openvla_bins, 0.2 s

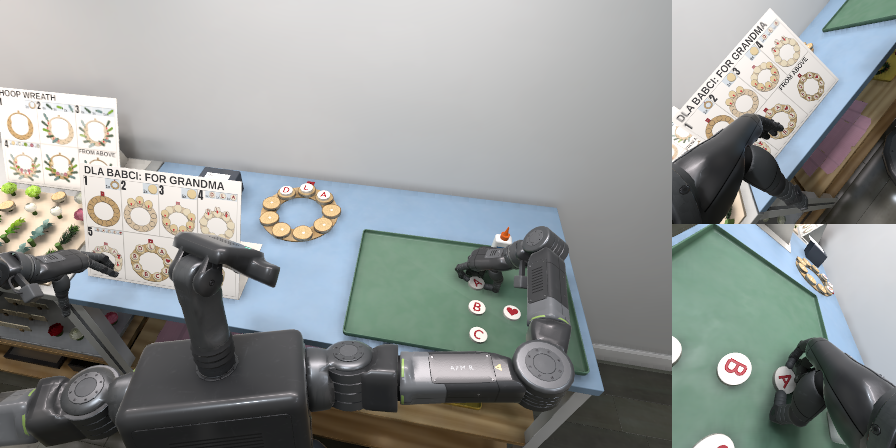R 361 158 1079, 1 70 71, -86 -36 37, 21, tips 16 21 106, 17 71 108, 6 44 65, -10 41 58, -21 40 53. L -530 144 898, 4 68 73, -52 64 -57, 96, tips 15 12 123, 21 -106 124, 4 -106 125, -13 -107 122, -28 -104 102. Base. Camera 880, -1 -70 -71

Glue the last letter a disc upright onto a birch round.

127 128 128 128 128 128 16 128 128 128 128 128 128 128 128 127 128 129 127 128 129 127 128 128 128 128 128 128 255 128 128 128 128 128 128 128 128 128 128 128 128 128 128 128 128 128 128
